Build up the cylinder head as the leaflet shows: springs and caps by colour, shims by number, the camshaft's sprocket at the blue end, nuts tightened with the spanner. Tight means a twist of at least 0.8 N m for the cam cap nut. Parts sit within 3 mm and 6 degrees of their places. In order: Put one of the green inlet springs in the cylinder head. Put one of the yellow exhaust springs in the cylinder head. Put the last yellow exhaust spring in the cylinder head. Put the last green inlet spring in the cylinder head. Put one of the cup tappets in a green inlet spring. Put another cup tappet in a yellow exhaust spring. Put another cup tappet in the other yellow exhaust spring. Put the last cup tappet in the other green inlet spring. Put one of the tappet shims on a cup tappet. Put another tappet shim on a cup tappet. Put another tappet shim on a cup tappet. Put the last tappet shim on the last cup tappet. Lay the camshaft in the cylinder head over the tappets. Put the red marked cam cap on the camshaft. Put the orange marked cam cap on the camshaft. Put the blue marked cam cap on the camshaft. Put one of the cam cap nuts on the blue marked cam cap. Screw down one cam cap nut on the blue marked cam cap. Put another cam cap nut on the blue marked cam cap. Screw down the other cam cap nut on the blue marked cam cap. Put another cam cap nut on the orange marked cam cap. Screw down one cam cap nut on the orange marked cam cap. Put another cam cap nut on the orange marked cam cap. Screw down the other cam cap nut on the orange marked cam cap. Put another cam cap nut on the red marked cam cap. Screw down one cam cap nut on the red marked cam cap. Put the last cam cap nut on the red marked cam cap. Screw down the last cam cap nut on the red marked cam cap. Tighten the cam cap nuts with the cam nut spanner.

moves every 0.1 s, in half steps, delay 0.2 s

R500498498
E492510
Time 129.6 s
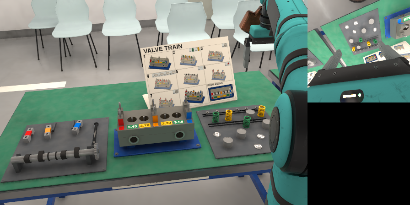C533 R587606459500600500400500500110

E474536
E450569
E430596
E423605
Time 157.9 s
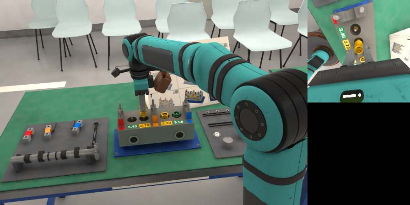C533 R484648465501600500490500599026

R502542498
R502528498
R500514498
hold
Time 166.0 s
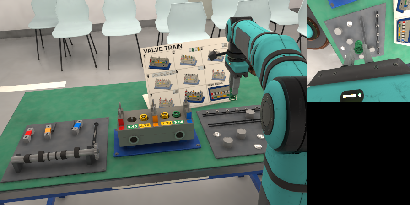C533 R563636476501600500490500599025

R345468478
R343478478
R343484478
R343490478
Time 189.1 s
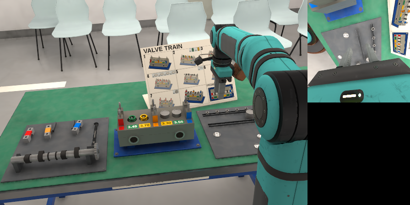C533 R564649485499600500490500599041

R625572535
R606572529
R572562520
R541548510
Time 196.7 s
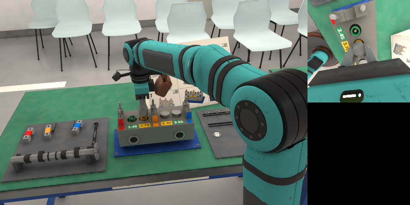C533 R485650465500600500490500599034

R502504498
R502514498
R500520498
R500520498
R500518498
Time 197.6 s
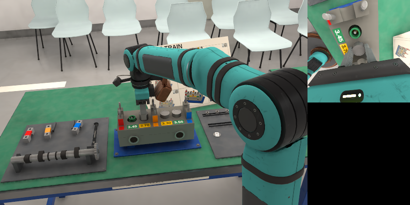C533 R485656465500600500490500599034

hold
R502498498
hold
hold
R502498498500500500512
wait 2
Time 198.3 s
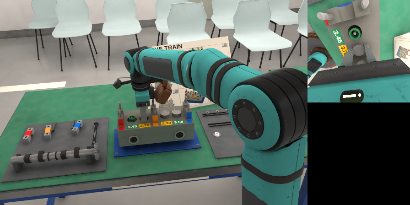C533 R485657465500600500490500599034

hold
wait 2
R502474498
R504446498
R516408500
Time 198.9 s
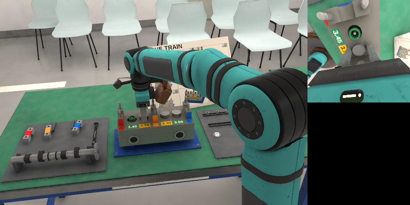C533 R485657465500600500490500599046

R534386502
R570390505
R604412507
R634452510
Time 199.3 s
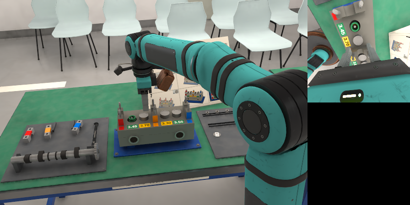C533 R490639465500600500490500599046

R650484512
R657512515
R659528515
R658536513
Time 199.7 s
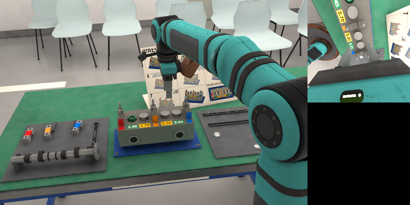C533 R515634468499600500490500599046

R658538511
R658540513
R658542513
R657544515
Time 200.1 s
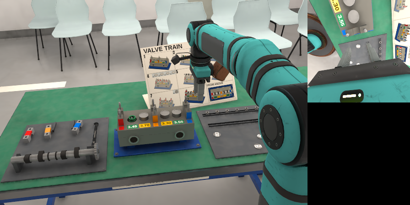C533 R543641470499600500490500599046

R656546513
R656548513
R654550512
R652556512
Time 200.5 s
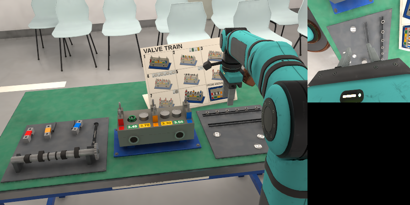C533 R571649473499600500490500599046

R647564514
R631568512
R612570510
R576562504
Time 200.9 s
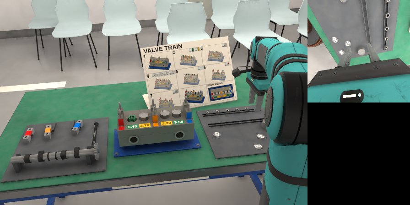C533 R597660476499600500490500599046

R544550501
R518528500
hold
hold
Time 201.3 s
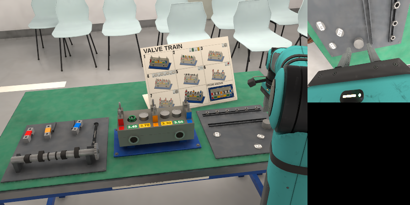C533 R607669476499600500490500599046

hold
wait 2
R496500498
R494500499
hold
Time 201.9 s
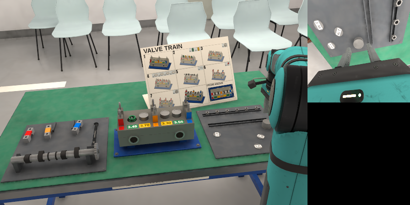C533 R607670477500600500490500599046

hold
hold
R498512498
R498528496
R498538496
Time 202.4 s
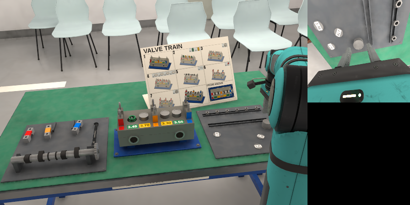C533 R607670477500600500490500599046

R500536498
R500528498
R498520498
hold
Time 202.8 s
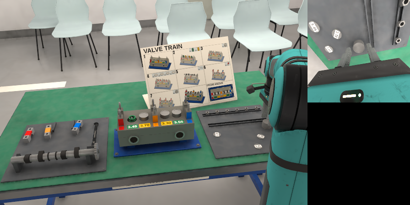C533 R607677476500600500490500599046

R498502500
hold
hold
hold
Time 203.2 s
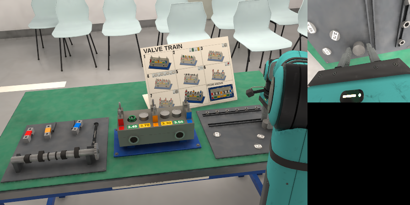C533 R607679477500600500490500599046

R498496498500500500460
R498496498500500500460
R498496498500500500465
hold
hold
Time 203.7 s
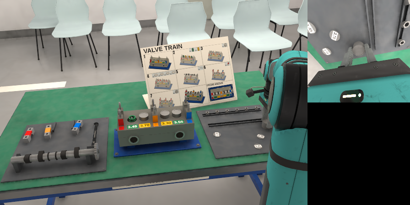C533 R607679476500600500490500599034

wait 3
R496474498
R490448497
R472412495
R448394493
R416388491
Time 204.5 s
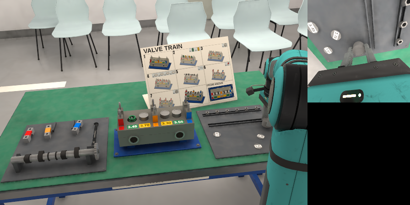C533 R606673476500600500490500599034

R393396489
R371410486
R361424485
R355436485
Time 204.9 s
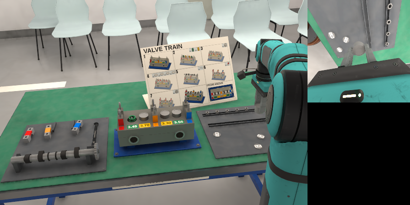C533 R591655475501600500490500599034

R351442484
R349450484
R347456484
R345462484
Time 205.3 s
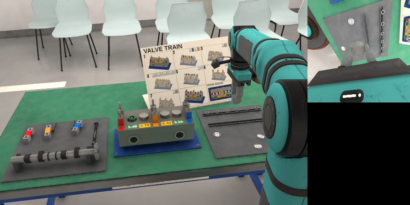C533 R565643473501600500490500599034

R345464484
R343468484
R343472484
R343478484
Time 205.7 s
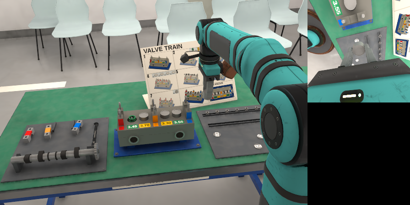C533 R537636470501600500490500599034

R343484484
R343492484
R341502483
R347520484
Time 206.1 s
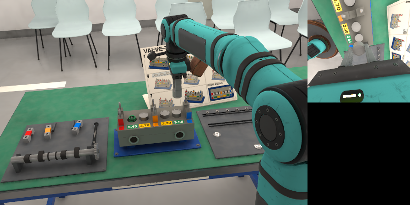C533 R509632467501600500490500599034

R357538485
R385560488
R414576491
R450572493
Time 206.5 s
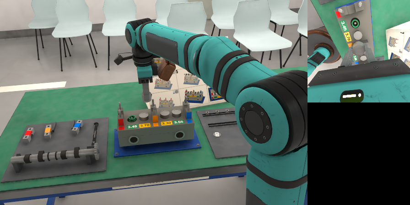C533 R482637465501600500490500599034

R476556495
R492528497
hold
hold
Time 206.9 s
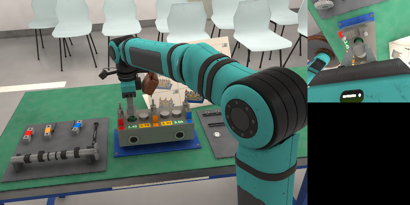C533 R473649464500600500490500599034

hold
R502498498
hold
R504498498
R506498499
hold
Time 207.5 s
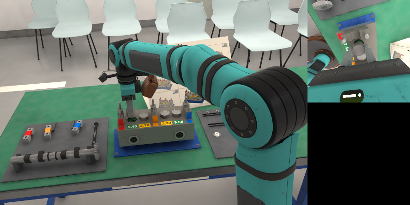C533 R473650464500600500490500599034

hold
hold
R502500498
R502502498
R502508498
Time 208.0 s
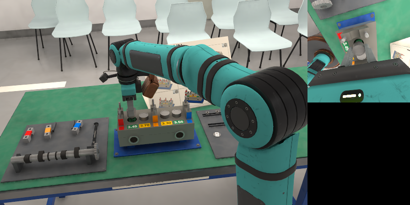C533 R474650464500600500490500599034

R502512498
R502514498
R502512498
R500506498
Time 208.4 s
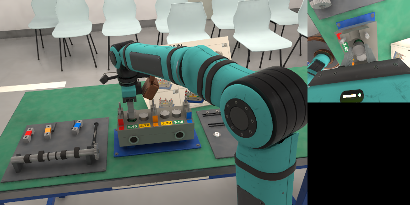C533 R474652464500600500490500599034

R500504498
R500506498
R502512498
R502516498
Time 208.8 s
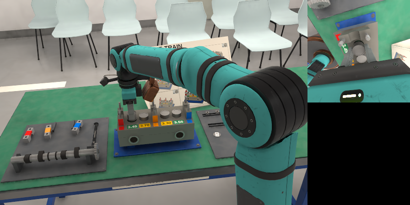C533 R473654464500600500490500599034

R502516498
R502510498
hold
hold
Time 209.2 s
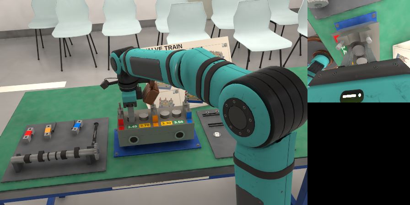C533 R473657464500600500490500599034

hold
R502498498500500500512
hold
hold
hold
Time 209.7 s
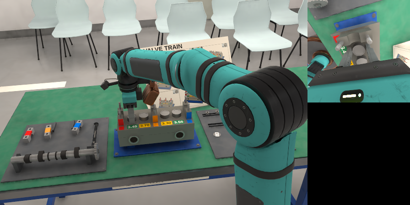C533 R473657464500600500490500599046

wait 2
R502472498
R506446497
R525416495
R547402493
R586408489
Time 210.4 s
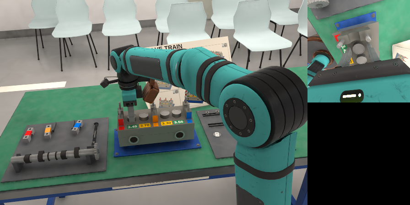C533 R474652464500600500490500599046

R618424486500500500493
R645452483
R657472482
R661490481
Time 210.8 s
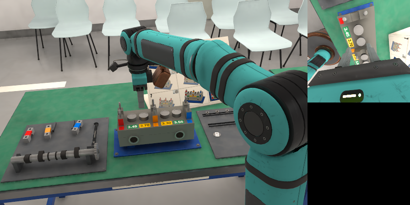C533 R490637462500600500490500599039

R663502481
R663510481
R663516481
R661522481
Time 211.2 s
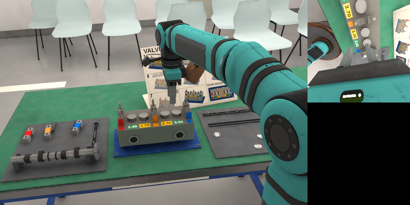C533 R518635459499600500490500599039

R661526481
R661530483
R659534483
R659538483
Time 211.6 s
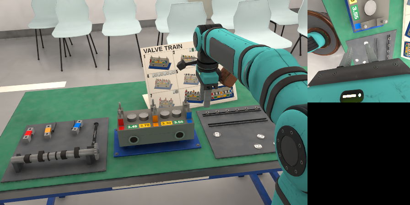C533 R547639456499600500489500599039

R657544481
R655552482
R651562482
R642574485
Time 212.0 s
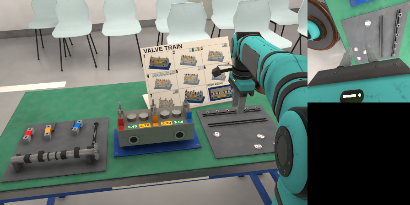C533 R575647453499600500490500599039

R632588484
R606600487
R580604488
R547586493
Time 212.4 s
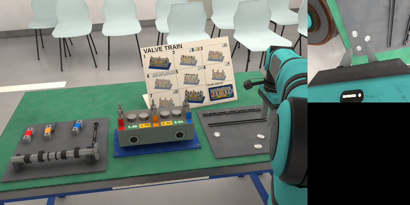C533 R600660450499600500490500599039

R525562497
R506534499
hold
hold
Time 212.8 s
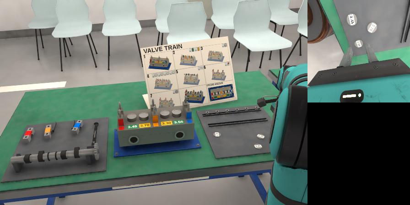C533 R608675449499600500489500599039

R500498498
hold
hold
hold
R496498498
